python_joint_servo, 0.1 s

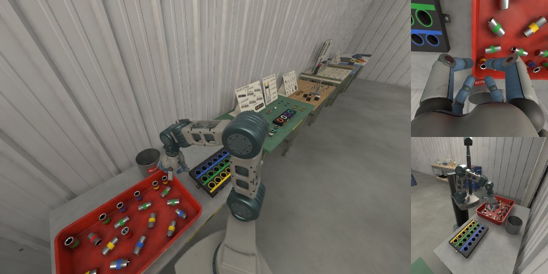R joints 38 -75 4 116 1 49 -33, 491 113 981, 17 11 -98, 35 92 16, 39, tips 0 -30 157, 29 0 156, 0 29 156, -29 0 156. Torso joints 578. Base. Camera 19 130 1561, 72 -31 -63, -39 -92 0
arm.servo_j([0.668, -1.301, 0.063, 2.028, 0.016, 0.852, -0.576])
arm.gripper.move(0.039)
arm.move_thumb(0.000, -0.030, 0.157)
arm.move_index(0.029, 0.000, 0.156)
arm.move_middle(0.000, 0.029, 0.156)
arm.move_ring(-0.029, 0.000, 0.156)
torso.move(0.578)
base.move(0.000, 0.000, 0.000)

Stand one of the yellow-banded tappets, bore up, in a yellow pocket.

arm.servo_j([0.571, -1.271, 0.172, 1.929, 0.035, 0.806, -0.479])
arm.gripper.move(0.046)
arm.move_thumb(0.000, -0.032, 0.158)
arm.move_index(0.033, 0.000, 0.157)
arm.move_middle(0.000, 0.033, 0.158)
arm.move_ring(-0.033, 0.000, 0.157)
